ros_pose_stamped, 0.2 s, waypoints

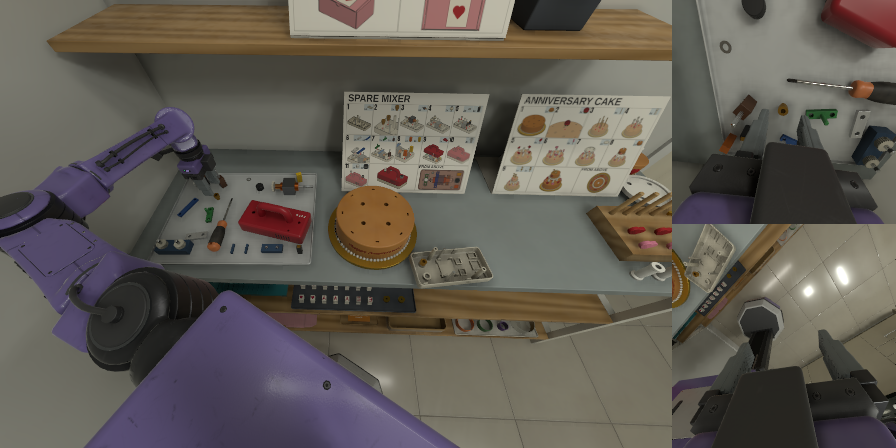R 341 -319 375, 0 0 -100, 0 -100 0, 94. L 367 650 68, 0 -1 -100, -89 -45 0, 42. Base. Head 31 55. Camera 112 38 625, 49 29 -82, 52 -86 0
right_pose: {position: {x: 0.3413, y: -0.3187, z: 0.3751}, orientation: {x: -1.000, y: 0.000, z: 0.000, w: 0.000}}
right_gripper: {position: 0.0940}
left_pose: {position: {x: 0.3665, y: 0.6502, z: 0.0676}, orientation: {x: 0.851, y: -0.526, z: 0.002, w: 0.002}}
left_gripper: {position: 0.0422}
base: {forward: 0.0000, left: 0.0000, turn_left: 0.000}
head: {pan: 0.542, tilt: 0.962}

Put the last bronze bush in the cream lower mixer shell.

right_pose: {position: {x: 0.3413, y: -0.3196, z: 0.3749}, orientation: {x: -1.000, y: 0.000, z: 0.000, w: 0.000}}
left_pose: {position: {x: 0.3666, y: 0.6526, z: 0.0517}, orientation: {x: 0.850, y: -0.526, z: 0.002, w: -0.002}}
head: {pan: 0.539, tilt: 0.962}
